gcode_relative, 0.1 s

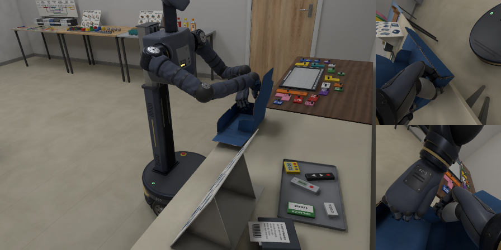R 496 162 831, 7 11 -99, -5 99 10, 0, tips 13 44 123, 22 49 125, 4 52 125, -12 47 122, -28 87 109. L 419 150 780, 25 18 -95, 5 98 19, 6, tips 14 -34 124, 21 -57 125, 4 -55 124, -12 -53 121, -27 -55 110. Base. Camera 986 -1339 1543, -48 73 -48, 85 52 -6

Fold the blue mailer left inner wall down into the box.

T2 G91 G1 X0.0 Y0.0 Z0.0 A0.0 B0.0 C0.0 S6.0
T2 M100 (thumb) -0.5 4.1 1.0
T2 M100 (index) 0.0 -2.5 0.5
T2 M100 (middle) -0.1 -1.1 -0.5
T2 M100 (little) 0.0 -1.0 0.0
